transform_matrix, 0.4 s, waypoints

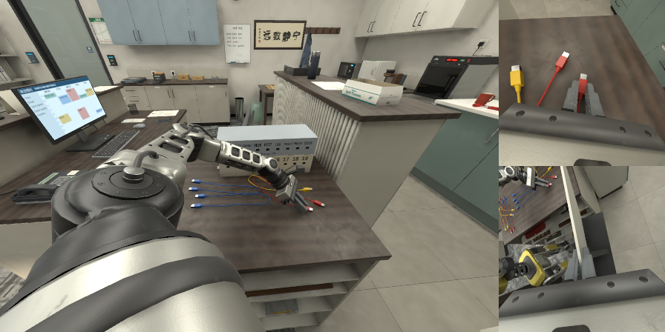R 452 -323 329, 4 58 -82, 77 -54 -35, 4. L 502 303 18, 40 -61 -69, -84 -55 0, 14. Base. Head 55 35. Camera 91 72 503, 47 67 -57, 82 -57 0
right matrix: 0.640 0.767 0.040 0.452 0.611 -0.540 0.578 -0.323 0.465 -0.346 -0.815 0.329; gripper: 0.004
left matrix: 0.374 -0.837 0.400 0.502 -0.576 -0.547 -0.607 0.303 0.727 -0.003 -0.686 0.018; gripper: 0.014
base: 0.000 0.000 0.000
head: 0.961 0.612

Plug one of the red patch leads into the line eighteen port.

right matrix: 0.643 0.765 0.036 0.451 0.609 -0.539 0.582 -0.323 0.465 -0.352 -0.812 0.331; gripper: 0.000
left matrix: 0.480 -0.712 0.513 0.521 -0.491 -0.703 -0.515 0.307 0.727 -0.004 -0.686 0.068; gripper: 0.000
